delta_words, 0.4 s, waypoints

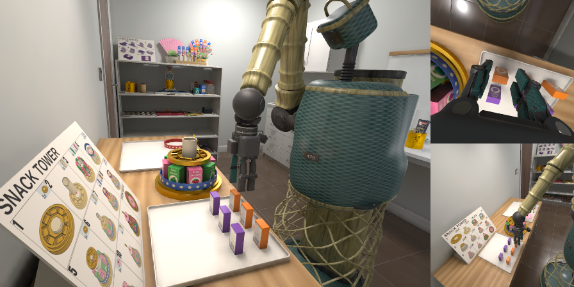R 95 303 635, 0 100 0, 33 0 -95, 48. Camera 400, 1 29 96, 100 -5 0

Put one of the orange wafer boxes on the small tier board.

R down 37 tipaway 0
